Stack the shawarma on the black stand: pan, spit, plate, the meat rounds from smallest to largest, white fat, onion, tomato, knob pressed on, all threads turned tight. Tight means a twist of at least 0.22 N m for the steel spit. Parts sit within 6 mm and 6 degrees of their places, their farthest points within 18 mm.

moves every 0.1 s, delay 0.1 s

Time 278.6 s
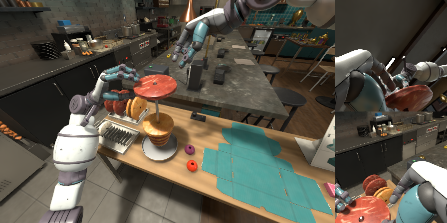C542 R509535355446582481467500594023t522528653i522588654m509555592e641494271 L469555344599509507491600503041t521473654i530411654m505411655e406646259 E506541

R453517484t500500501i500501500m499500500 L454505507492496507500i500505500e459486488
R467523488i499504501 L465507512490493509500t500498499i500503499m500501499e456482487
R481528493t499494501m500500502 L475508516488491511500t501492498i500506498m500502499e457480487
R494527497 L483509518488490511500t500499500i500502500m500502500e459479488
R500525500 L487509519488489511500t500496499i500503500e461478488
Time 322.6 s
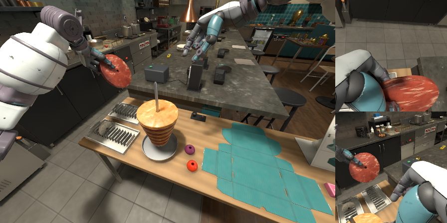C542 R522531359446582481467500594030t521523653i522593655m508554592e646498268 L423560407562566543578442477011t521460653i531429655m506428654e365576297 E506541

L524463478499499480500e500498501
L528466475498501480500e498498499
L531471473498503480500t504471490e494496495
L533472471498504480500e496501495
L535478468497505480500e502511498
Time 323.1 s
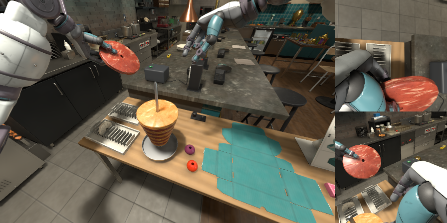C542 R521531359446582481467500594030t521523653i522593655m508554592e645498268 L437541395580542542554418480011t521460653i531429655m506428654e362572297 E506541

L536484467496507481500e506518499
L537490466495508482500e507521498
L537495464495509482500
L537502462494510483500
L535506460493511484500
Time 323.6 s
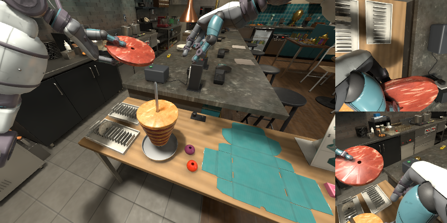C542 R522531359446582481467500594030t521523653i522593655m508554592e645498268 L456533377594517531523404483011t521460653i531429655m506427654e365580296 E506541

L534512458493511485500
L532517458492511486500
L529522460492510488500
L525524463493509490500
L520521471496507494500
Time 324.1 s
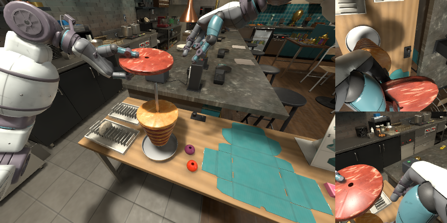C542 R522531359446582481467500594030t521523653i522593655m508554592e646498268 L473538356599496513497400494011t521460653i531429655m506427654e369596290 E506541

L514515481498504496500t505471489
L508508491499502498500
L503504497
hold
L500500500
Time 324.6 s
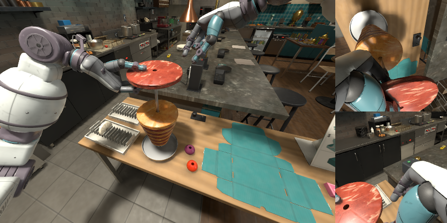C542 R522531359446582481467500594030t521523653i522593655m508554592e645498268 L479545346599491507491400499011t522460653i531429655m506428654e370604285 E506541

L500500499e503504500
L500506497498500499500
L501512495497500499500
L500514496497500499500
L500511498
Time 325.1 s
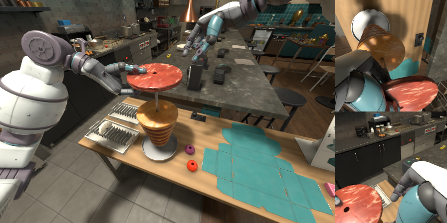C542 R521531359446582481467500594030t521523653i522593655m508554592e645498268 L480548345599491508491400502011t522460653i531429655m506428654e370606283 E506541

L500508499499500500500
L500506499500500503500
L500504499500500508500
L501503499499500511500
L501504500499500511500
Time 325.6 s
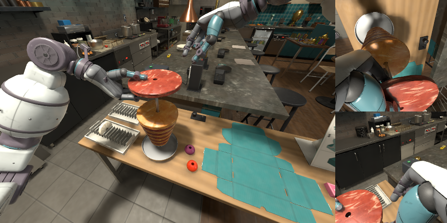C542 R522531359446582481467500594030t521523653i522593655m508554592e646498268 L479552345600496508496400503011t522460653i531429655m506428654e369605282 E506541

L500505501499500508500
L500507500
L500509500499500502500t503478493i498516494m500506498
L500507500t501492498i499505498m500502499
L501503500500500501500t500501500i501500500m500500499
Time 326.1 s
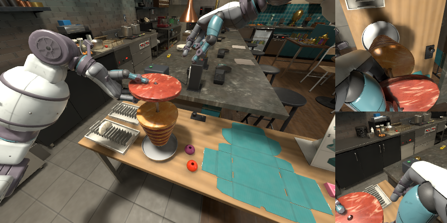C542 R522531359446582481467500594030t521523653i522593655m508554592e645498268 L479556345599508508507400505011t522460653i531429655m506427654e367600285 E506541

Li501500500m500499500
Li501500500m500499500
Lt500500499i500499500m500499500
Lt500502500i500497500m500497500
Lt500505500i499491499m500493500
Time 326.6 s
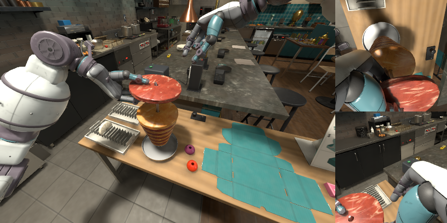C542 R522531359446582481467500594030t521523653i522593655m508554592e646498268 L479557345599508508508400505016t522463653i532427655m506425654e367600285 E506541

Lt500509500i499488499m500491500
Lt500510500i499488500m500490500
Li499492500m500492500
Lt500502500
hold
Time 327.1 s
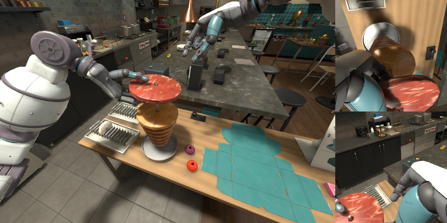C542 R522531359446582481467500594030t521523653i522593655m508554592e646498268 L480557345599508508508400505041t522474653i530412655m506412654e367600285 E506541

R498501499t500502500i500499500 L498500500
R488503496t500505500i500495500 L490500499
R475507491 L480500498e490501488
R460510486i500497500 L466500498e483499479
R451513483t501512498i502489498m500500498e481492520 L456501497t500497500i500502500m500502500e477496473
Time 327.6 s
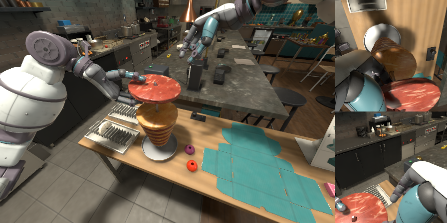C542 R516532357446582481467500594025t521527653i522590655m508554592e643496269 L475557344599509508508400505042t522473653i530411655m506411654e364600282 E506541

R447514482t501500500i500498500m500500501e478492523 L454500497502500504500t500496500m500501500e475489474
R451518483t501507499i501492499m500500499e476489522 L459502498505501509500t500488498i500507499m500503499e477484481
R466522488t499494501i499505501m500501501e481489515 L467504500507501513500t500499500i500501500m500501500
R482530493e489498511 L473511501508500516500e475470484
R494528497t499495501e496503507 L474515503508500518500e470463479
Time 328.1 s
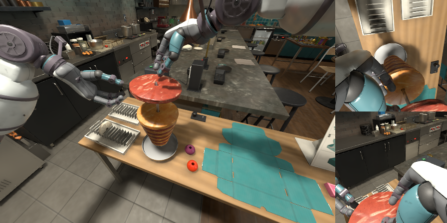C542 R493541349446582481467500594015t522533652i523583654m508554592e633490279 L455558343598518508519402499030t522466652i530416654m506414654e354594271 E506541

R499525499m500500501e499506505 L472520504508500518500e474467478
R501529500e500507505 L470524505508500517500
R500537500 L469529506509500517500
R500543501 L468531507509500517500
R501546500t500499500e498516511 L468534507508500518500
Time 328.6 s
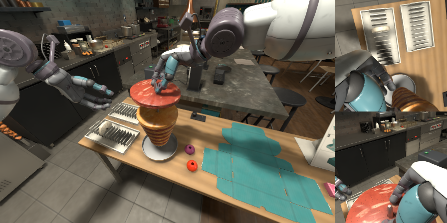C541 R491556348446582481467500594023t522528653i522588655m508555593e631494283 L439570346588546512547413484036t522470653i530414655m506413654e341580260 E506541

R501541500e497514510 L468535508508500518500
R501532500t498498500i499501500e498512508 L468536508509499517500
R501523500t498496500i499503500 L469537507509499517500
R500516500 L469536507509499517500
Rt499496500i499503500 L471537508509500518500
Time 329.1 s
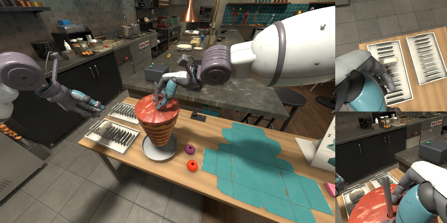C542 R491575348446582481467500594025t522527653i522589655m508555593e631501287 L422590350571568520570435472036t522470653i530414655m506413654e334571247 E506541

R500504501 L473538509509500518500
R500500501t500499500 L475537509509500517500
Rt500501500 L477536508509499517500
R500500500t500502500i500500499 L481534508509499517500
Ri500499500 L484533508509499517500
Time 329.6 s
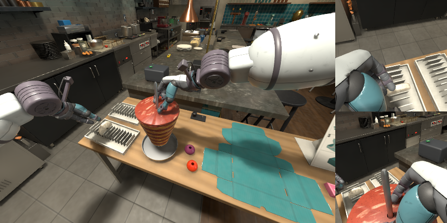C542 R491577348446582481467500594029t521524653i522592655m508555593e631502288 L407609355548582531586464463036t522470653i530414655m506413654e332567240 E506541

L489531509508499517500
L493527508508500516500
L499520507507500513500
L501513505506499510500
L502506503
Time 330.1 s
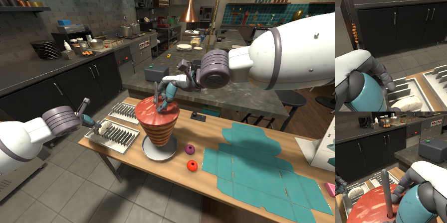C542 R491577348446582481467500594027t521525653i522591655m508555593e631502288 L400624359524587543592494460036t522470653i530414655m506413654e335578240 E506541

L501503501501500502500
hold
hold
R507490503t500498500i500502500 L503509504
R515479506 L505518508
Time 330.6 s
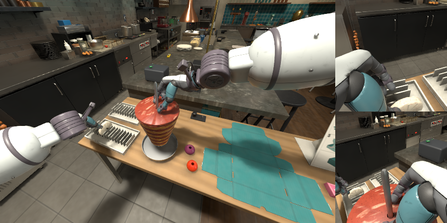C542 R491577348446582481467500594027t521525653i522591655m508555593e631502288 L400625360519587546592500460036t522470653i530414655m506413654e336582241 E506541

R524467509t500498500e515490479 L506522510
R530461510e518493476 L505519510
R532457510e520499476 L503515508
R532458511e519502478 L503511505t500499500i500502500m500501500
R532459511 L501506503t500496500i500505500m500505500
